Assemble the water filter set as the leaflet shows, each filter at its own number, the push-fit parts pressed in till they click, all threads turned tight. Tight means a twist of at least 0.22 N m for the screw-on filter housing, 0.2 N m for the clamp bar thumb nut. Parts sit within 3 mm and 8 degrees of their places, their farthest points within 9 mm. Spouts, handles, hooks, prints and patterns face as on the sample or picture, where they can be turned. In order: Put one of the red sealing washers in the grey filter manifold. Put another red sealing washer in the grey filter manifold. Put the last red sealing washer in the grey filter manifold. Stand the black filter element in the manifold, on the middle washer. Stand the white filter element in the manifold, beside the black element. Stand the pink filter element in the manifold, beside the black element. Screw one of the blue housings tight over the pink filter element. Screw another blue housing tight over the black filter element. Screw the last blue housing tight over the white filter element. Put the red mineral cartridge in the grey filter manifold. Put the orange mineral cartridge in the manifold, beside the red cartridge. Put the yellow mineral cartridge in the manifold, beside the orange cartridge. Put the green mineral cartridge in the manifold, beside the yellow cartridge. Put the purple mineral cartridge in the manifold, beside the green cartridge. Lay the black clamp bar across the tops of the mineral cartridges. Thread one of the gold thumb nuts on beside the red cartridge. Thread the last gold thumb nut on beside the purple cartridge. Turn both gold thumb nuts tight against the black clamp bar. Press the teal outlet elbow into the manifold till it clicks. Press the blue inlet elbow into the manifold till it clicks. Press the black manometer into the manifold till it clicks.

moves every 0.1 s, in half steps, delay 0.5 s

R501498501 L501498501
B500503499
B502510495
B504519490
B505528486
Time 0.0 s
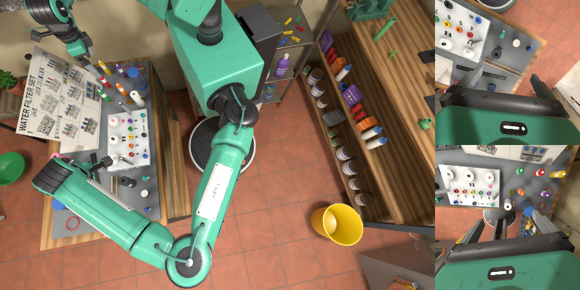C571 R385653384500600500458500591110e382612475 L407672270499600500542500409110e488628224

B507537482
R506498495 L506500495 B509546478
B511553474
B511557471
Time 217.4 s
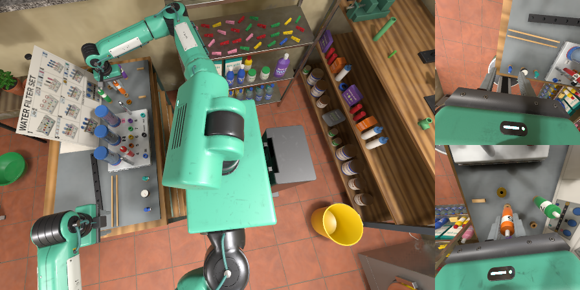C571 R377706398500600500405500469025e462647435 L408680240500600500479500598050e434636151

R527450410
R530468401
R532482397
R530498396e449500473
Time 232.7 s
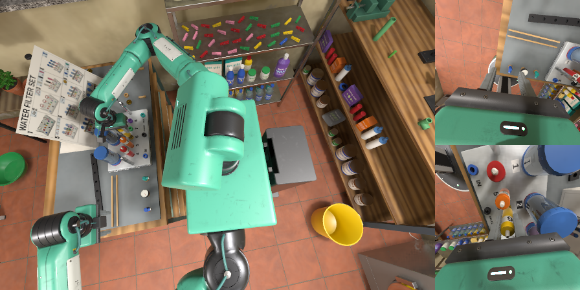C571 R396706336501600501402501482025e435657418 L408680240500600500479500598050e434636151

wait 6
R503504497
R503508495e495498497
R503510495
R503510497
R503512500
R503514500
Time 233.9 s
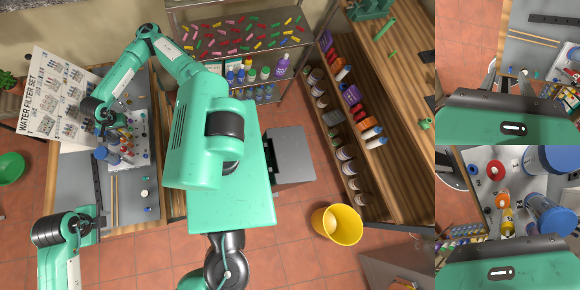C571 R396706336501600501402501482025e435657418 L408680240500600500479500598050e434636151

hold
hold
hold
R501514499
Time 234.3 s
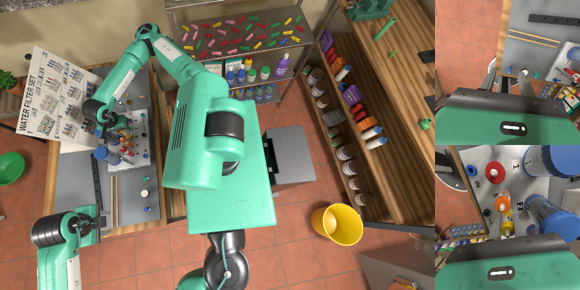C571 R396709335501600501402501482025e435657418 L408680240500600500479500598050e434636151

R501522499
R503528500
R503534500
R503530500
hold
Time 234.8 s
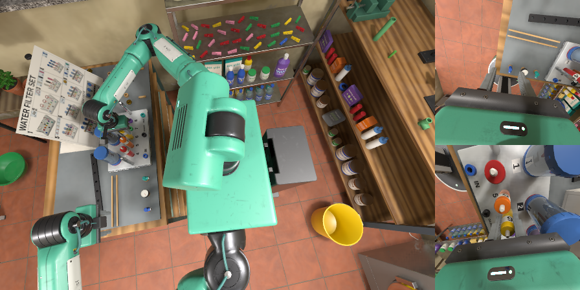C571 R396710335501600501402501482025e435658418 L408681240500600500479500598050e434636151

R503528500499502499500
hold
hold
R503516500499500499500
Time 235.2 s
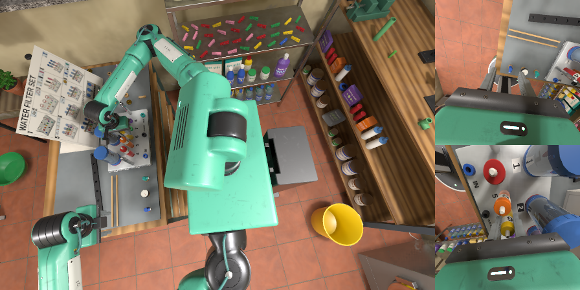C571 R396711335500600502402500482025e435658418 L408680240500600500479500598050e434636151

R503506500
R501500499
R501496499
hold
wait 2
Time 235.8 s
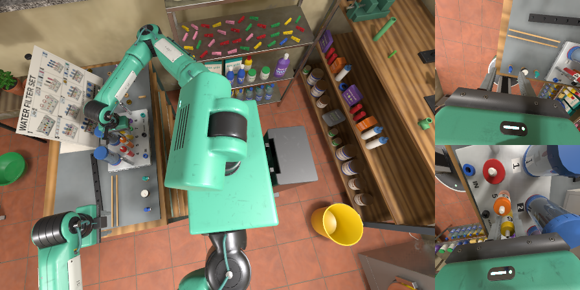C571 R396711335500600501402501482025e435659418 L408681240500600500479500598050e434637151

R503496497500500500511
hold
hold
hold
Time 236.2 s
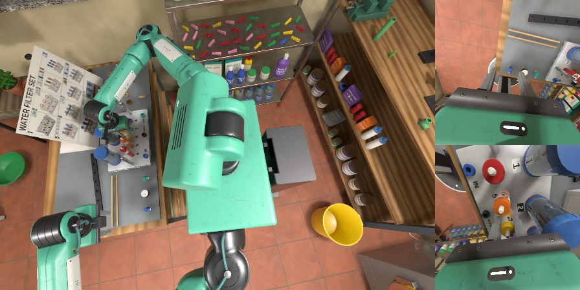C571 R396711335501600501402501482025e435659418 L408680240500600500479500598050e434636151

R503496500
R503478500
R501454501
R499428501
R498412504
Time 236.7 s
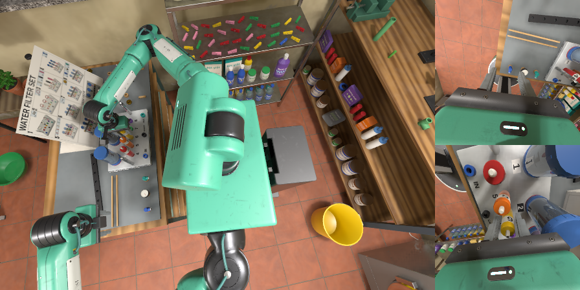C571 R396711335501600501402501482036e435658418 L408680240500600500479500598050e434636151

R489414518500502500500
R477426534500504500500
R461446556500504500500e515474514
R449464575500504500506e524476521
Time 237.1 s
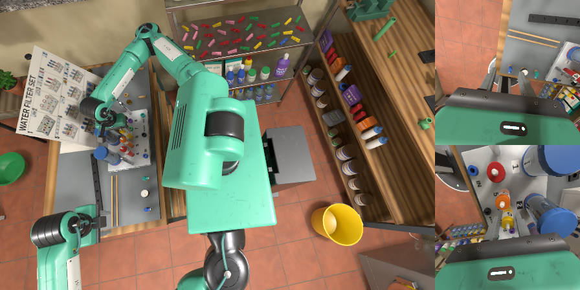C571 R396704336501600501402501482036e435657418 L408680240500600500479500598050e434636151

R442480586501506501500
R439494588501506501500
R435504590501506501500
R435512590501506501500
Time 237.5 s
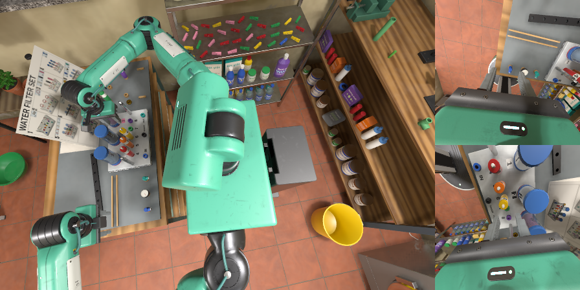C571 R392687341501600501401501483036e435650419 L408680240500600500479500598050e434636151

R438518590501506501500
R441524587501506501500
R444532582501506501500
R447540573501506501500
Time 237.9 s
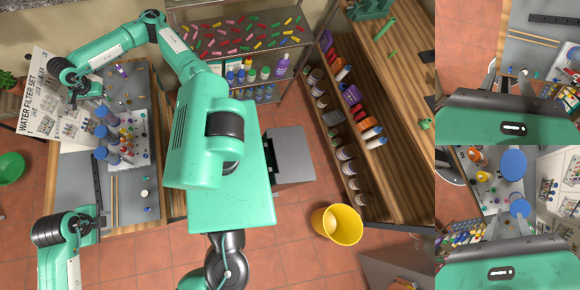C571 R379684359501600500401501487042e441647424 L408680240500600500479500598050e434636151

R461542556501504501500
R472542538
R487534519501502501500
R497522505
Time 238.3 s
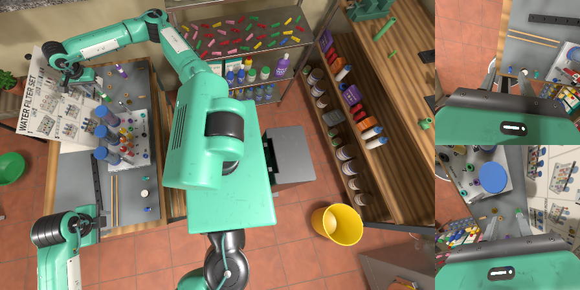C571 R365689379501600500400501492042e443648426 L408680240500600500479500598050e434636151

R501510499
hold
hold
R503498497
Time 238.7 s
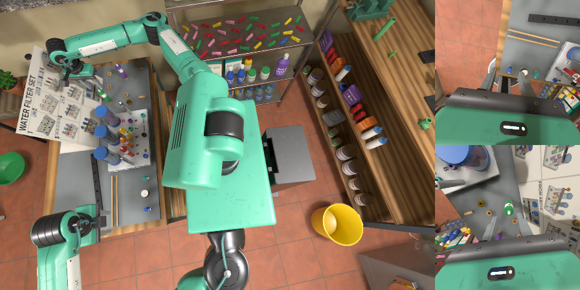C571 R356698391501600500400501495042e442651425 L408680240500600500479500598050e434636151

hold
hold
R503526497
R502556496e496510496
R502568496
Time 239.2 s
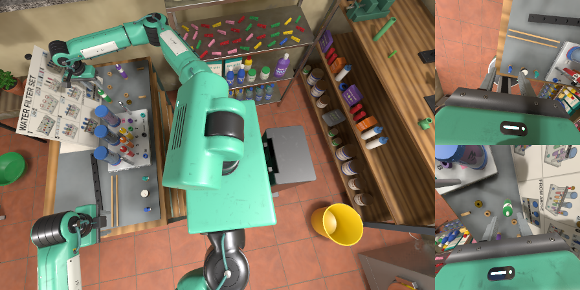C571 R356700391500600500400500495042e442651425 L408680240500600500479500598050e434636151

R503560497
R504548499
R504530499
R503514497
hold
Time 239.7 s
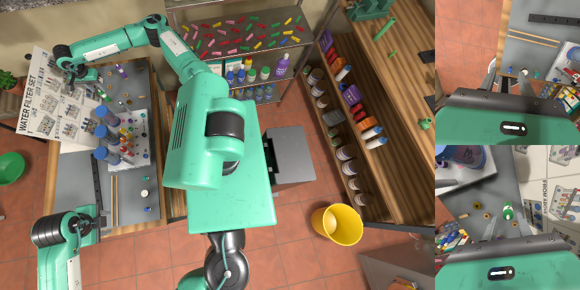C571 R356708391500600500400500495042e442653424 L408680240500600500479500598050e434636151

hold
R501496499500500500470
hold
hold
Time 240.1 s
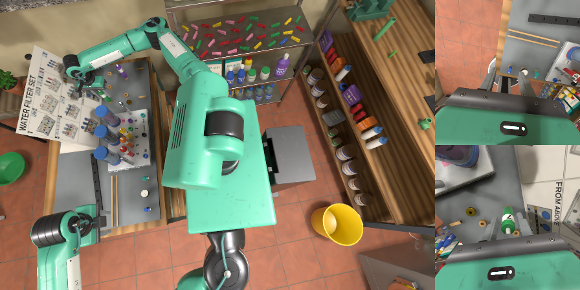C571 R356717390500600500400500495042e442655424 L408681240500600500479500598050e434636151

hold
R504494499
R504478499
R506456498
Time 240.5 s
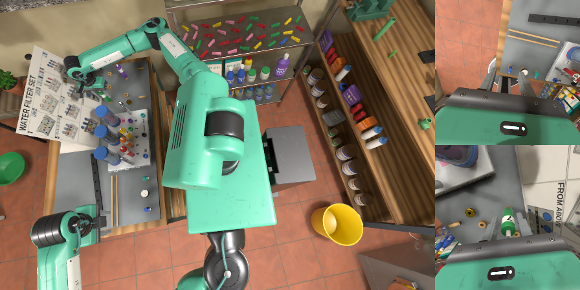C571 R356718390500600500400500495031e442656424 L408680240500600500479500598050e434636151

R515430492
R523412487
R535406479
R547412472
R555418465
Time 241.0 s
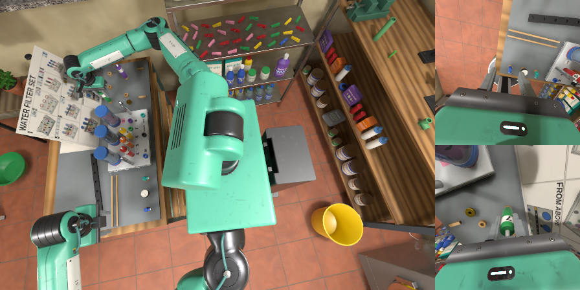C571 R356717390500600500400500495025e443655424 L408681240500600500479500598050e434636151

R562424458
R564432449
R565442440
R564454430
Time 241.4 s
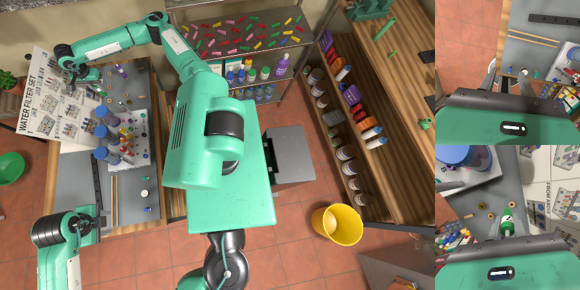C571 R361700388500600500400500495025e445650427 L408680240500600500479500598050e434636151

R563468423e486490493
R556488418e478494487
R551510415
R540536422
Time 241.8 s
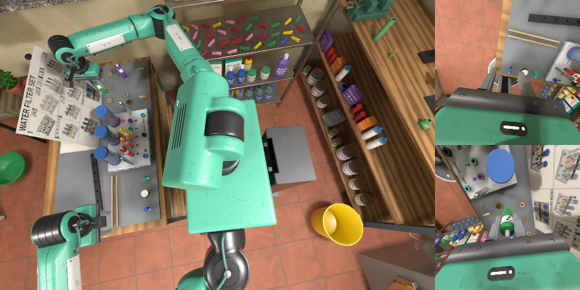C571 R375683378500600501400500495025e450646429 L408680240500600500479500598050e434636151

R533560431
R523578448
R515586463
R510580478
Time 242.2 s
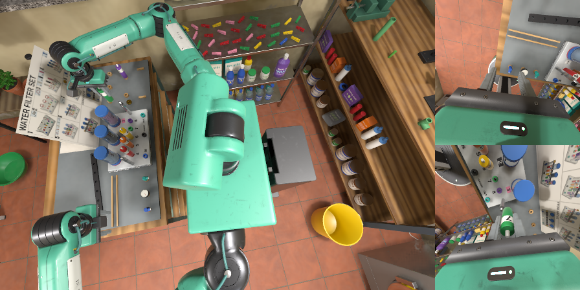C571 R386678364500600501400500495025e448645429 L408681240500600500479500598050e434637151

R506566489
R503544495
R503526497
R503510497
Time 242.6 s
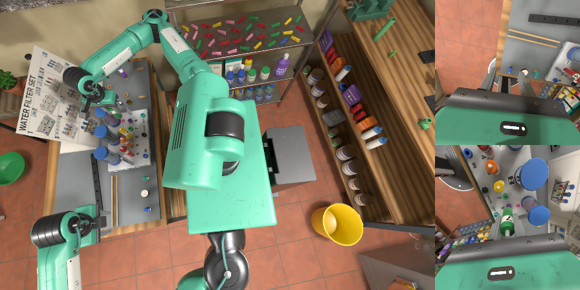C571 R393692349501600501400501495025e442651425 L408681240500600500479500598050e434636151

hold
R501498499
hold
hold
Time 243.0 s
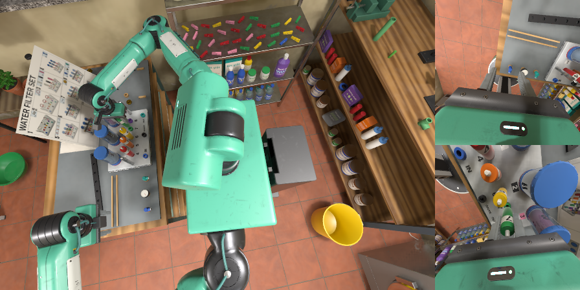C571 R394705347501600501400501495025e443655424 L408680240500600500479500598050e434636151

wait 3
R503502497
R503508497
R503512497
R503512497
R504512499e497500497
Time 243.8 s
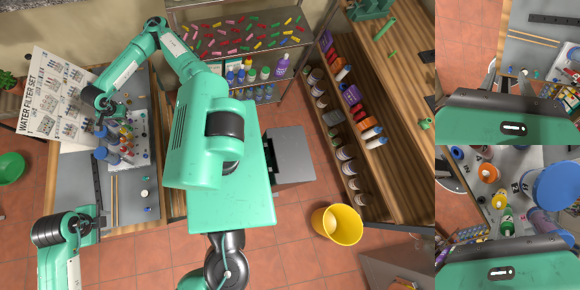C571 R394706347501600501400501495025e443655424 L408680240500600500479500598050e434636151

R503512500e497500497
R501512499e497504497
Re496502498
R501506499
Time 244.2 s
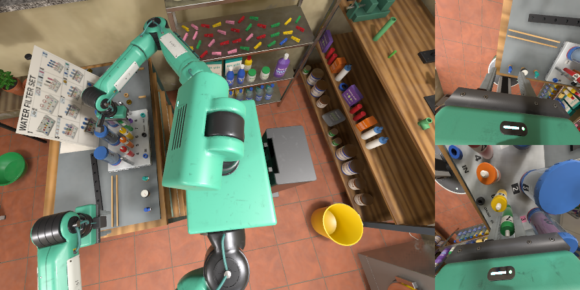C571 R394709347501600501400501495025e443656424 L408680240500600500479500598050e434636151

hold
hold
R501514499
R501522499
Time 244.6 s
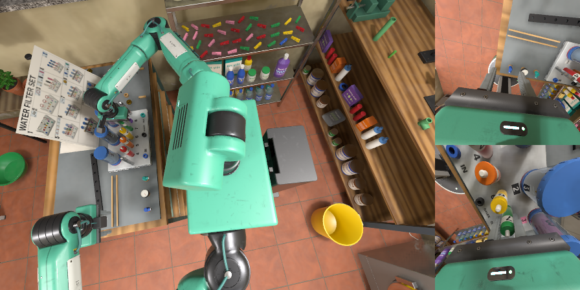C571 R394710347500600501400501495025e443656424 L408680240500600500479500598050e434636151

R501528499
R501534499
R501534499
hold
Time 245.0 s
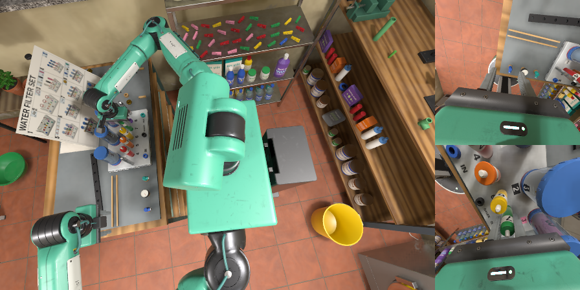C571 R394710347501600501400501495025e442655424 L408680240500600500479500598050e434637151

hold
R503516500
R503506500
R501500499
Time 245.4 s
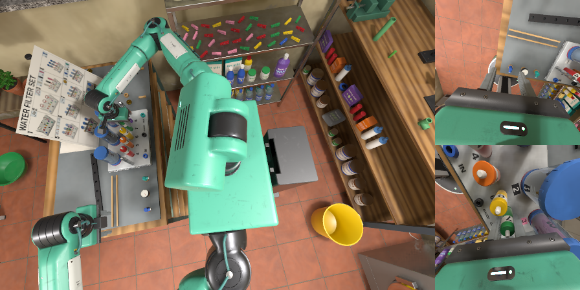C571 R394711347500600502400500495025e442656424 L408680240500600500479500598050e434637151

R503496497
R503494497
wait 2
R503496497
R503496497500500500500
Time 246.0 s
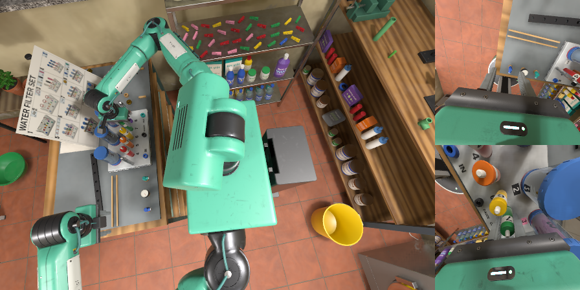C571 R394711347501600501400501495025e442656424 L408681240500600500479500598050e434637151

hold
hold
R503498497500500500511
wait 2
R503498500
R503490500
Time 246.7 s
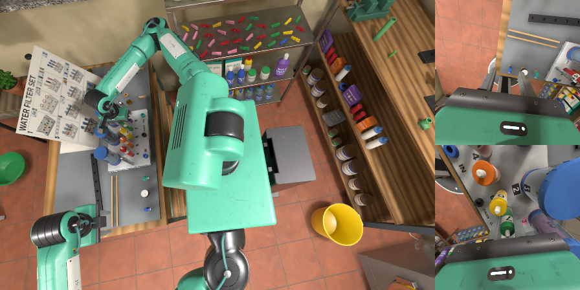C571 R394711347501600501400501495025e442656424 L408680240500600500479500598050e434636151

R501470499
R501448499
R501430499
R500424506
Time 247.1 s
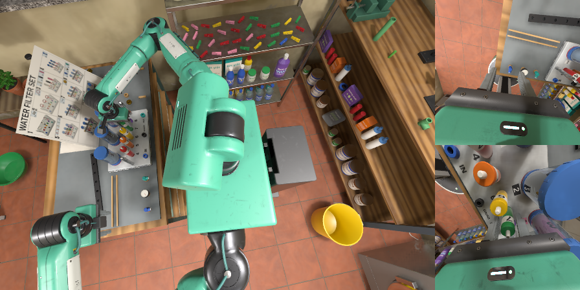C571 R394711346501600501400501495036e442656424 L408680240500600500479500598050e434636151

R496434517
R492448534500502500500
R487464557
R481476578500504500500
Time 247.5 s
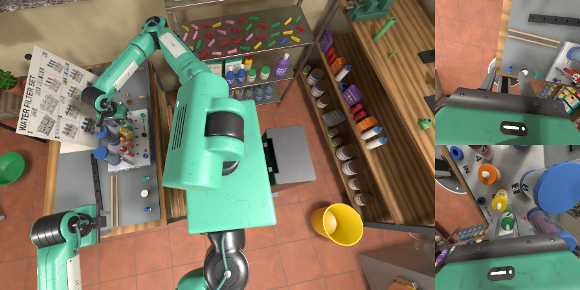C571 R394704346501600501400501495036e442653424 L408680240500600500479500598050e434636151

R477484595
R477490601500504500506
R475494602500506500500
R474496603501506501500
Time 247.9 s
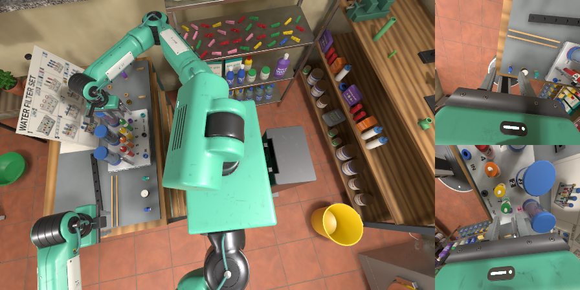C571 R392691352501600501400501496036e446649427 L408681240500600500479500598050e434636151

R474500603501504501500
R474502603501504501500
R474504600503504500500
R474508600503506500500
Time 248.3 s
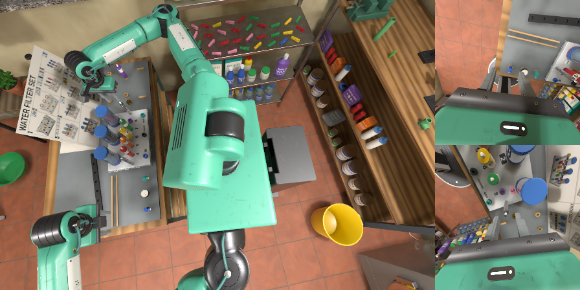C571 R387688372501600500400501499042e457647433 L408680240500600500479500598050e434636151

R476512599
R477514598501504501500e503492503
R477520592501504501500e496498498
R481524578501504501500e493502498
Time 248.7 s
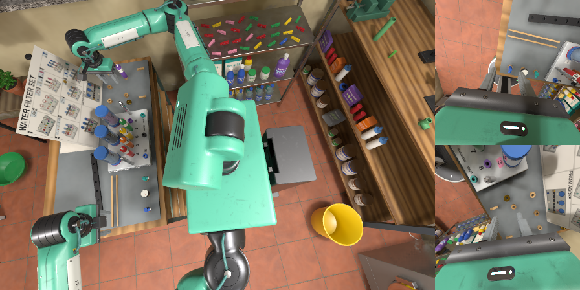C571 R381688395501600500400501502042e463646436 L408680240500600500479500598050e434637151

R487532557e490510495
R491530535501502501500e492508497
R499526514
R501514501
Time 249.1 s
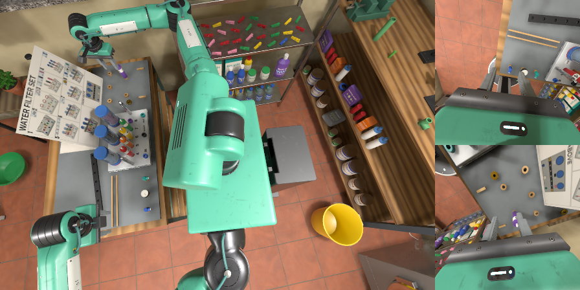C571 R375692417501600500400501506042e465645436 L408681240500600500479500598050e434637151

R501504499
hold
hold
R503498497
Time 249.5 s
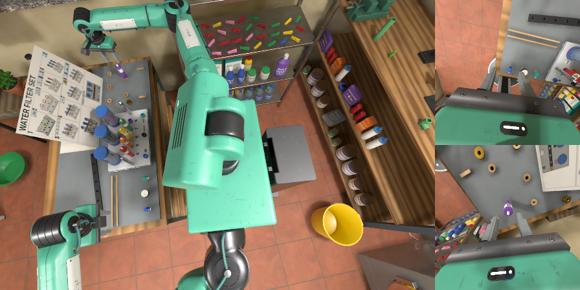C571 R372698428501600500400501508042e464646436 L408680240500600500479500598050e434636151

hold
hold
R503496497
hold
hold
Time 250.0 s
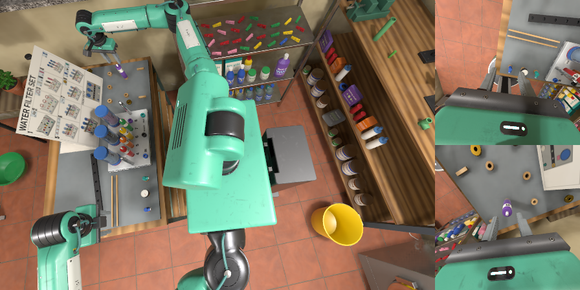C571 R372700429500600500400500508042e464646436 L408680240500600500479500598050e434636151

R504526496
R504556496
R504568496
R503560497
R503546497
R503530497
R503514497
